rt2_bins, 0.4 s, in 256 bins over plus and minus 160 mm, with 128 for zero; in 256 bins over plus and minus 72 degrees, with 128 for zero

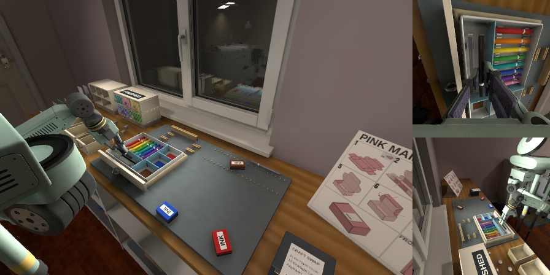R 499 286 89, 34 0 -94, 94 0 34, 11. Base. Camera 207 -396 563, 67 51 -54, 61 -79 0

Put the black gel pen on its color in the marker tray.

0 137 127 105 128 128 128 238 128 128 128
